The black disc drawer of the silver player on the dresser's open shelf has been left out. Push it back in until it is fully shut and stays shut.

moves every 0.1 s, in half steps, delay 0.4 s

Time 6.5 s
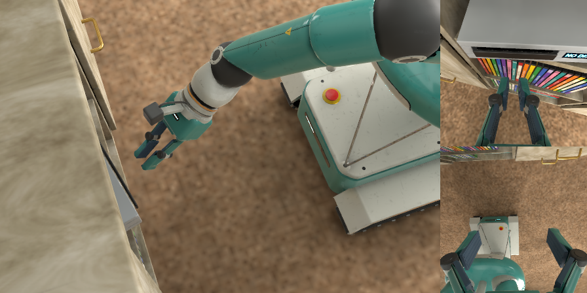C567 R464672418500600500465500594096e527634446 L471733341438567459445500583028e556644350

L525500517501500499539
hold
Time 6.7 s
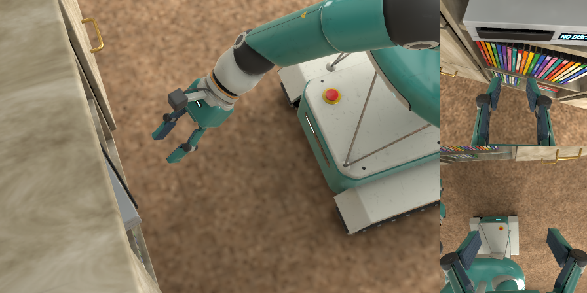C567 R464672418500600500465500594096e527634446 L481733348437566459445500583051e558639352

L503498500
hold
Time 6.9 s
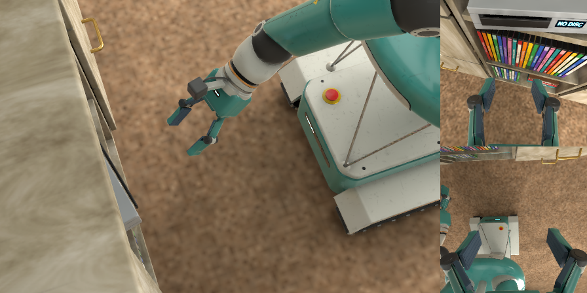C567 R464672418500600500465500594096e527634446 L485733351437566459445500583077e559637353

hold
hold
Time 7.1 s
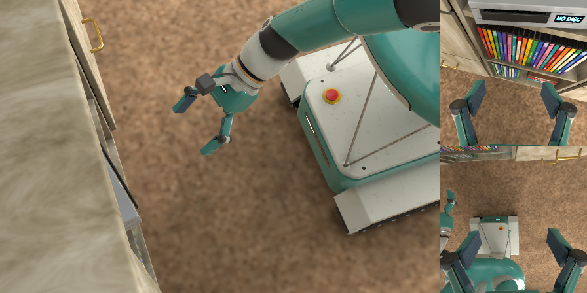C567 R464672418500600500465500594096e527634446 L485733351438567459445499583096e559637354

hold
hold
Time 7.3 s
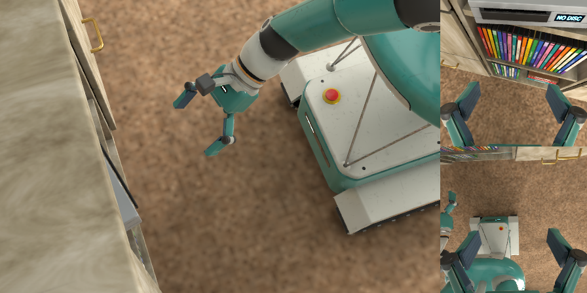C567 R464672418500600500465500594096e527634446 L485733351438567459445499583096e560637354

hold
hold
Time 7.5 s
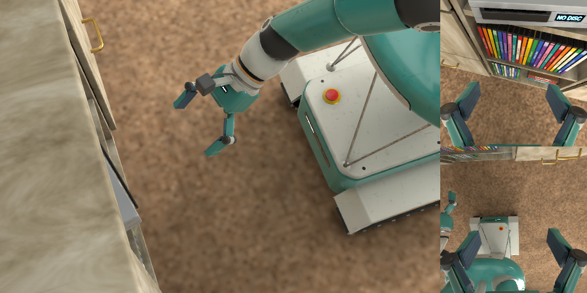C567 R464672418500600500465500594096e527634446 L486733351438567459445500583096e560637354

hold
hold
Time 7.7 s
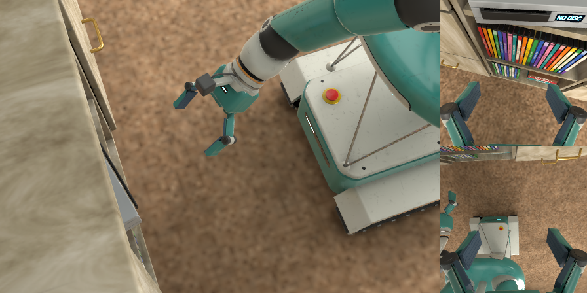C567 R464672418500600500465500594096e527634446 L486733351438567459445500583096e560637354

hold
hold
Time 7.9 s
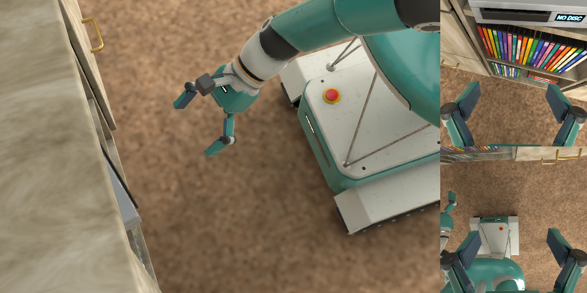C567 R464672418500600500465500594096e527634446 L486733351438567459445500583096e560637354

done
